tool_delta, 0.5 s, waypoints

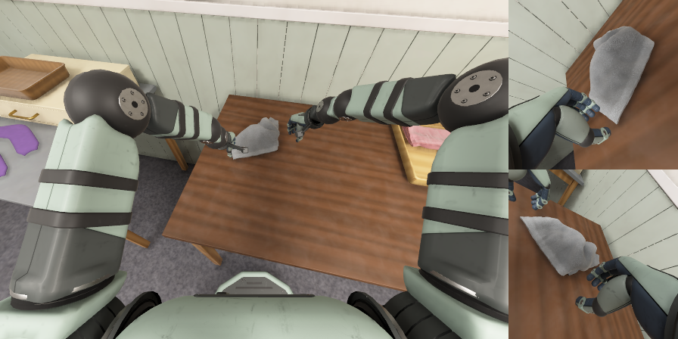R 148 494 493, 0 100 0, -42 0 91, 31, tips 13 18 104, 18 61 105, 4 61 105, -10 61 102. L -90 562 477, 0 100 0, -9 0 -100, 30, tips 13 -18 104, 18 -61 106, 3 -61 105, -10 -61 102. Base. Head 0 55. Camera 623, 0 82 57, 100 0 0

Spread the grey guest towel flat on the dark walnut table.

R500500500500500500501t500500501i500500500m500500500r500500500 L518481546500500498501t500501500i500500500m500500500r500500500 B500500500
